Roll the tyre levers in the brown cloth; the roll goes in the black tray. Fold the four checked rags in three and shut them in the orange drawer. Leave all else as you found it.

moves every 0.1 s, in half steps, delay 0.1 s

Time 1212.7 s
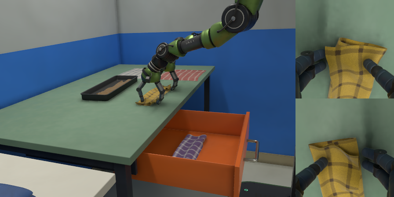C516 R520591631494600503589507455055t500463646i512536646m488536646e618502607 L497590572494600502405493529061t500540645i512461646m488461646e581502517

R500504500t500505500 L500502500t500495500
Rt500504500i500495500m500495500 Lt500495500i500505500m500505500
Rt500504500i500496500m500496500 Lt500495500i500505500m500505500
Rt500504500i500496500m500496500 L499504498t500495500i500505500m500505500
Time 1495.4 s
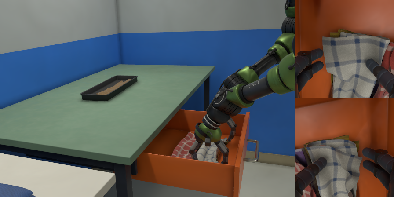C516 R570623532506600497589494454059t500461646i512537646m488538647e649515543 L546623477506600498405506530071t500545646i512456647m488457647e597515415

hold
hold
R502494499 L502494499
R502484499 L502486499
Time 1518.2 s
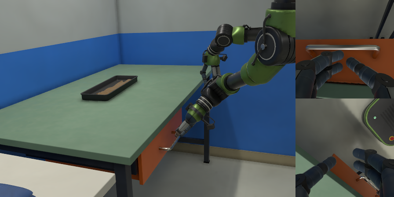C516 R566575573494600503547506412028t500477645i512522647m488522647e658511524 L524608512449579534446502416004t500511646i512490647m488490647e584518437

R504498499t500480500i500520500m500520500 L509484486494504496500t500520500i500480500m500480500
Rt500475500i500525500m500525500 L513474480491508495500t500525500i500475500m500475500
R505500496t500473500i500527500m500527500 L520464470486512493500t500527500i500473500m500473500
R507500495t500475500i500524500m500528499 L524458464484514491500t500527500i500472500m500472500
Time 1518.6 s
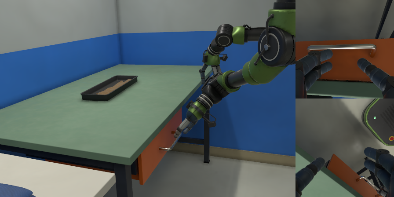C516 R566575573494600503547506412074t500453646i512545647m488545647e658511524 L526605509452581533444500417049t500534646i512468647m488468647e585518434

R507500495t500477500i500521500m500521500 L527452461481516490500t500527500i500473500m500472500
R507498497m500513500 L529450458480518489500t500527499i500473499m500473499
R507498497t500492499i500510499m500508499 L530450456482520488500t500516500i500485500m500485500
R507498497 L528450457482520488500t500510499i500489499m500489499
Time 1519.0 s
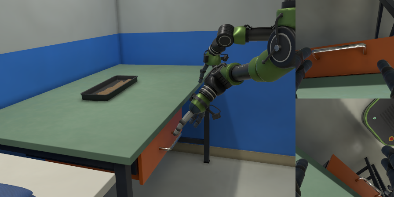C516 R567575572493600503547506412126t500427646i512570647m488571647e659511524 L530598503460587528436495423118t500569646i512433647m488433647e588518426

R507500497 L525450455482520488500
R509500496 L521452457480520489500
R509500496 L514456455481520490500t500501500
R509498496 L508460456482520492500
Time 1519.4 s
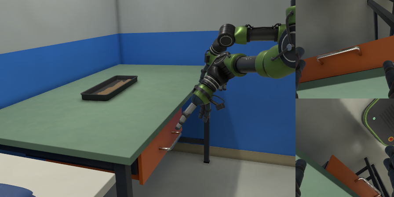C516 R569575572493600503547506412126t500425645i512574646m488573646e660511523 L534590496469592523427493432126t500575646i512426646m488426646e591516417

R509498494 L504462455482522492500
R509498494 L500464457482522492500
R509500496 L500464457481522490500
R509500496 L500464457481522490500
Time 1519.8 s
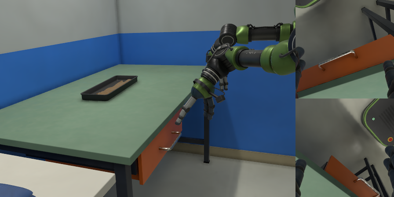C516 R570575571493600503547506412126t500425645i512574646m488573646e662510523 L535584488476596516419490442126t500575646i512426646m488426646e594515412

R509500496 L500464457481522490500
R509500496 L500464457484522491500
R507500497 L500468461486520493500
R506500498 L500474468489516494500
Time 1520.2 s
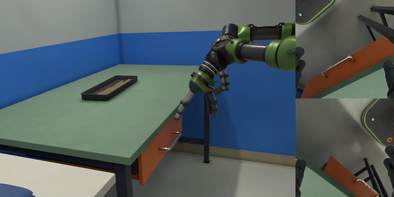C516 R571575570493600503547506412126t500425645i512574646m488573646e663509522 L535577480484598509411489455126t500575646i512426646m488426646e598513407

R504500499 L500482478491512495500
R504500499 L500488485492508497500
hold
L500496496
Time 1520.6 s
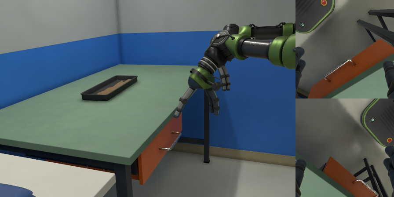C516 R572575570494600503547506412126t500425645i512574646m488573646e663509522 L535575478487599505409490461126t500575646i512426646m488426646e600513406

hold
hold
hold
hold
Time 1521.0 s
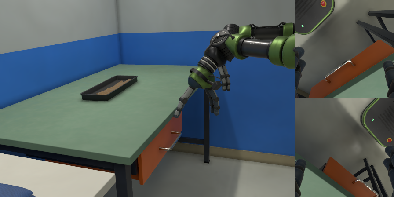C516 R572575570493600503547506412126t500425645i512574646m488573646e664509522 L535575477487599505409489461126t500575646i512426646m488426646e600513406

hold
hold
hold
hold
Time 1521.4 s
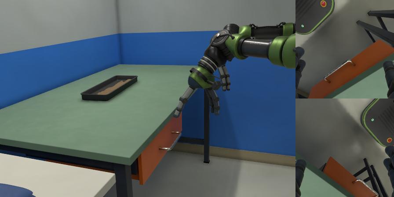C516 R572575570493600503547506412126t500425645i512574646m488573646e664509522 L535575477487599505409489461126t500575646i512426646m488426646e600513406

done
